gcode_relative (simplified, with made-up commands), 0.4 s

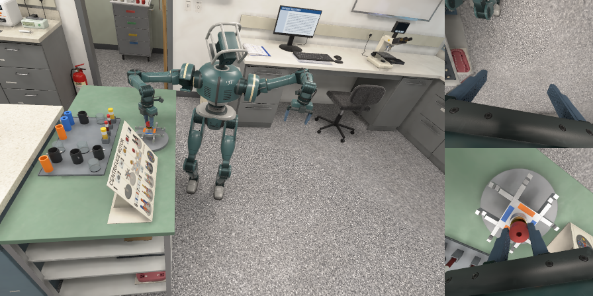R 385 -365 137, 0 1 -100, 54 84 0, 32. L 335 474 284, 0 0 -100, 0 100 0, 110. Base. Camera 1546 64 1034, -76 1 -65, -9 99 13

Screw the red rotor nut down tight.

T1 G91 G1 X-0.1 Y-0.8 Z0.8 A-0.3 B0.3 C-47.3 S19.6
